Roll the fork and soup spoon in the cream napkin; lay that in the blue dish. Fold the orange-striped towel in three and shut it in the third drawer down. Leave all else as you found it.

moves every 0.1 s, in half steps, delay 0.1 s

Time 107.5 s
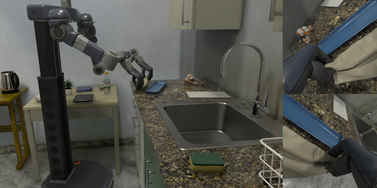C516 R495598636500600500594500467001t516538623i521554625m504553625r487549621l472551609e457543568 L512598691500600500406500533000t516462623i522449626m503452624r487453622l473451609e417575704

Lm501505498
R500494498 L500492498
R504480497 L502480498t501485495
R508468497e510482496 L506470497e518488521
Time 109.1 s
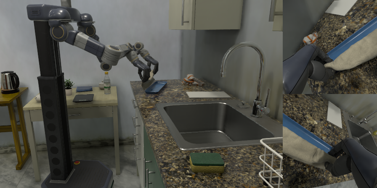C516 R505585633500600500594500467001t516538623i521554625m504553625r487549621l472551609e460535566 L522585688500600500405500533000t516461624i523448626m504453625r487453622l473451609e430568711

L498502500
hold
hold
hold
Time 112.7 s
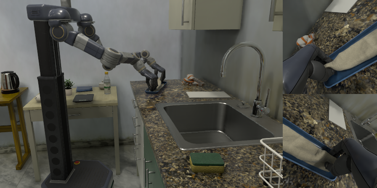C516 R519600630501600500594499467001t516538623i521553625m504553625r487548621l473551609e459539568 L537600683501600500406501533000t516461624i523448626m504452625r487453622l473451609e438565708

Rt499487501i500514500m500515501r500518500l499517500 Lt499513501i499484500m500482501r500478502l499477500
R496496499502500500500t500488501i500513500m500512500r500513500l501514500 Lt499516501i499484500m500485500r500485499l501484499
R498498498r500509500l501508499 Lt500510501i499489500m500490500r501491499
Li499496499l501498499
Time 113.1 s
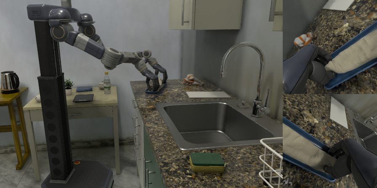C516 R519600630500600500594500467027t515526624i521567625m504568625r487566622l472569610e459539567 L537600683500600500406500533026t515474624i521433626m504434625r487433622l472429610e438565709

hold
Rl500501500
hold
R495496497 L496496501
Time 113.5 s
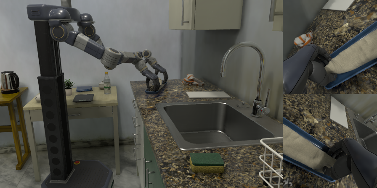C516 R519600630500600501594501467030t515524624i521569625m504569625r487570622l472571609e459539567 L537600683500600500406500533030t515476625i521431625m504431626r487430622l472428609e439565708

R492484487e504490487 L500484510
R490472477 L503470520e511486516
R488462474 L506460523e513482520
R486456474t500496500i500504500m500505500r500504500l500504500 L502456526t500503500i500496501m500497500r500496500l500496500e513482518
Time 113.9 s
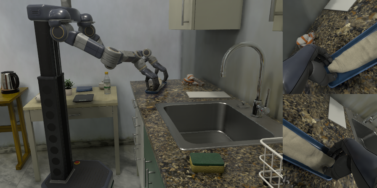C516 R518596627500600501594500467030t515524624i521569625m504569625r487570622l472572609e459537563 L538596686500600500406500533030t515476625i521431625m504431626r487430622l472428609e440563711

R482446477t500494500i500506500m500507500r500506500l500506500 L494446527t500506500i500494501m500494500r500494500l500494500
R473440472502498500500t500495500 L488440528500502498500i500495500
R458448454510488498500 L482452529497510496500
R443462436518478497500e446508389 L477470532497520494500
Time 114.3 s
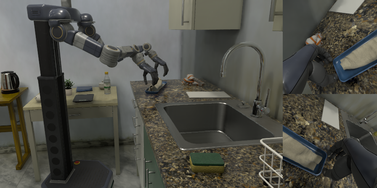C516 R513584621500600502595500469041t515519624i521575625m504575625r487575622l472577609e456535551 L537585693501600500406501534041t515481625i521425626m504425626r487425622l472423609e440561715

R433472424522476496500e419512377 L473480535497524492500
R430476420522476496500e398516381 L472486539497524494500
R431478422522476496500e381514392 L473488543497524494500
R436480429522478496500e378506408 L474490541497522494500
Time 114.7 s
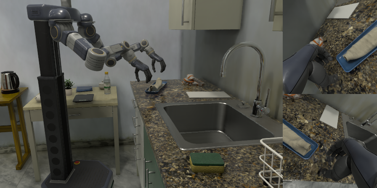C516 R499579605502598518599501487042t515518624i521575625m504576625r487576622l472577609e435538525 L532581701505600497414506550042t515482625i521425625m504425626r487424622l472422609e436561719

R460486456514486498500e421500448 L484492525497514496500
R485494484 L493496509
L500500502500500500500
hold
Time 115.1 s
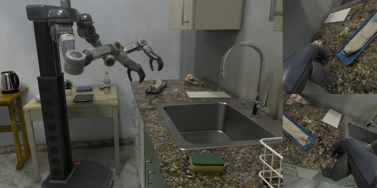C516 R492576598501596526600500496042t515518624i521575625m504576625r487576622l472577609e424538519 L529579705507600495419509557042t515482625i521425625m504425626r487424622l472422609e435561721

L498500498
hold
hold
L496498499
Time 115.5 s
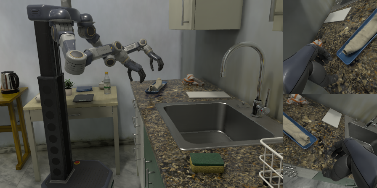C516 R493576598501597526600500495042t515518624i521575625m504576625r487576622l472577609e424538519 L529580705507600495419509557042t515482625i521425625m504425626r487424622l472422609e435561721

hold
hold
hold
hold
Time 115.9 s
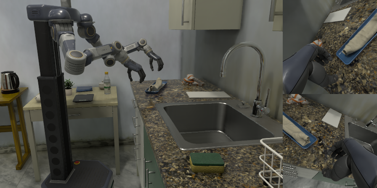C516 R493576598501597526600500495042t515518624i521575625m504576625r487576622l472577609e424538519 L529580705507600495418509557042t515482625i521425625m504425626r487424622l472422609e435561721

B503500499
B511502498
B523503496
B535505494
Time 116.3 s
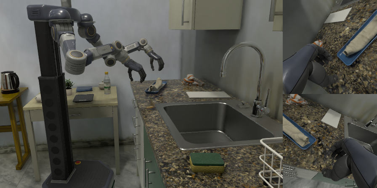C516 R496576597502597526600500495042t515518624i521575625m504576625r487576622l472577609e428538519 L533579705508600495419509558042t515482625i521425625m504425626r487424622l472422609e441561721

L508506501 B543506492
B547506492
B547506492
B543506492
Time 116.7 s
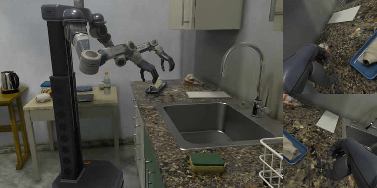C516 R517577595501597526600501492042t515518624i521575625m504576625r487576622l472577609e446538518 L557581702507600495420509560042t515482625i521425625m504425626r487424622l472422609e463561720

B536505493
B526503495
B514502498
hold
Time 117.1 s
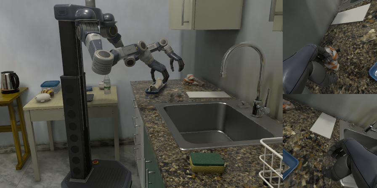C516 R529576594502597526600500491042t515518624i521575625m504576625r487576622l472577609e456538517 L570580699507600495421509561042t515482625i521425625m504425626r487424622l472422609e476561719

hold
hold
hold
hold
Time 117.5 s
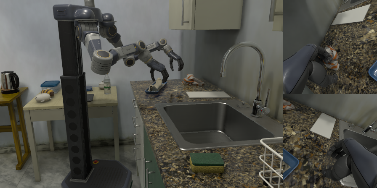C516 R527576594503597526600500491042t515518624i521575625m504576625r487576622l472577609e456538518 L568579700507600495421509561042t515482625i521425625m504425626r487424622l472422609e475561719

hold
hold
hold
hold
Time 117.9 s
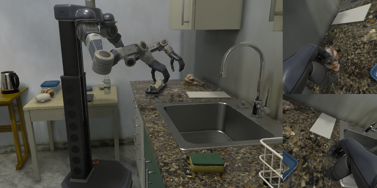C516 R528576594502597526600500491042t515518624i521575625m504576625r487576622l472577609e456538518 L569580699507600495421509561042t515482625i521425625m504425626r487424622l472422609e476561719

hold
L502508500503512493500t500495500i500505500m500506500r500505500l500505500
L508516498507526486500
L508520498509532484500i500501500m500501500
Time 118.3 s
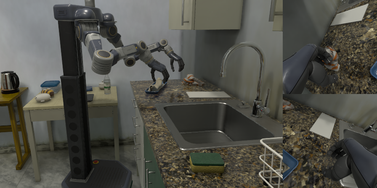C516 R528576594502597526600500491042t515518624i521575625m504576625r487576622l472577609e456538518 L570582699512599496428511568035t515478625i521429625m504429626r487428622l472426609e476561719

L506518499507532484500t501489498i500504499m500502499
L506518499507530484500t500499500i500501500m500501500
L506518501509530484500m500501500
L506518501509530484500
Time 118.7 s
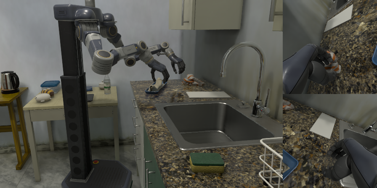C516 R528576594502597526600500491042t515518624i521575625m504576625r487576622l472577609e456538518 L572586700523597498447514584029t515474624i521430625m504430626r487429622l472427609e477560719

L506520499507530484500
L506520499507532484500
L506518501509532484500
L506518501509530484500
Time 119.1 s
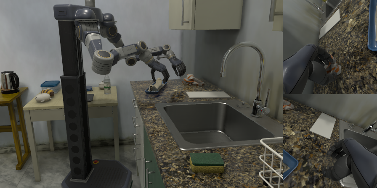C516 R528576594502597526600500491042t515518624i521575625m504576625r487576622l472577609e456538518 L575591700534594497470513595031t515476625i521430625m504430626r487429622l472427609e479559719

L506518501507530486500
L506520501507530486500
L506520501507530484500
L508520500507528486500
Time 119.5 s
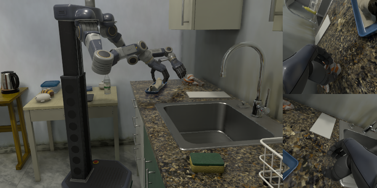C516 R528576594502597526600500491042t515518624i521575625m504576625r487576622l472577609e456538518 L577595700543590493494510599031t515476625i521430625m504430626r487429622l472427609e482557719

L509520502506522489500
L510520500503512493500
L510522500
L513522501
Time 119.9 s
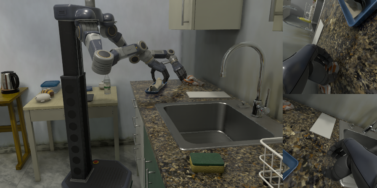C516 R528576594502597526600500491042t515518624i521575625m504576625r487576622l472577609e456538518 L580600700547588491505508600031t515476625i521430625m504430626r487429622l472427609e486554718

L511522502t500496500i500504500m500505500r500505500l500505500
L504514499t500495500i500505500r500506500
L499502494t500495500i500505500m500506500r500506500l500505500
L494500493t501495500i500505500m500505500r500505500l501505500
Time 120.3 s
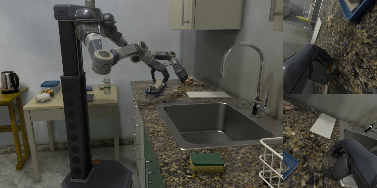C516 R528576594502597526600500491042t515518624i521575625m504576625r487576622l472577609e456538518 L581603700547588491505508600023t514472625i521434625m504435626r487435622l472432609e488553717

L494500493t501497500i500503500m500501500r500505500l501505500
L493500495t501492498i500504499m500502499r500506499l500506500
L493500495t501489497i500506499m500504499r500505499l500506500
Lt501489497i500505499m500504499l500504500
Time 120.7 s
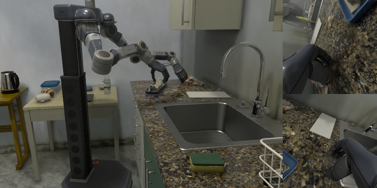C516 R528576594502597526600500491042t515518624i521575625m504576625r487576622l472577609e456538518 L581603698547588491505508600009t515464623i520440625m504439625r487442621l472439609e487554716

Lt500498500i500502500m500502500r500502500
Lt500499500i500502500m500502500r500502500l500502500
Lt501494498i500505498m500503499
Lt501488495i500508497m500505498r500502500l500502500
Lt501491497i500506498m500503499
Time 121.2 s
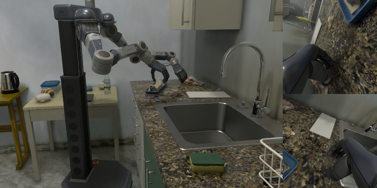C516 R528576594502597526600500491042t515518624i521575625m504576625r487576622l472577609e456538518 L581603698547588491505508600000t516458622i520443624m504443624r487444621l472443609e487554716

L498496498t501493498i500505499
L491486498t501491497i500506498m500502500r500501500l500501500
L485472497502498500500t501492497r500502500l500502500
L479462496500492502500i500507498e477510515
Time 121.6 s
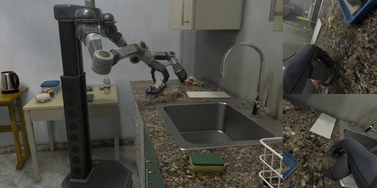C516 R528576594502597526600500491042t515518624i521575625m504576625r487576622l472577609e456538518 L580601698547588491505507600000t516458622i521443625m504444624r487446621l472444609e485555717

L474458495499484504500t501491497m500502499
L474454495498474509500m500503499
L474450495498468511500t501489496i499508497
L474448493498466511500t501488496i499509497m501503499r500501500l500501500
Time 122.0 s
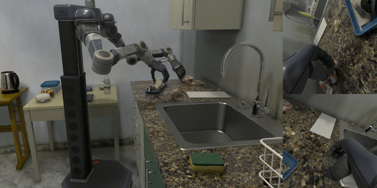C516 R528576594502597526600500491042t515518624i521575625m504576625r487576622l472577609e456538518 L575592697543590498489508599000t516457622i521443625m504445624r487447621l472446609e478559719

L474452493498468511500t501488495i499510497m501503499
L483470497499480506500t501487495m500504499r500501500
Lt501486494i499511496r500501500l500501500
Lt502485493i499512495m500505498r500501500
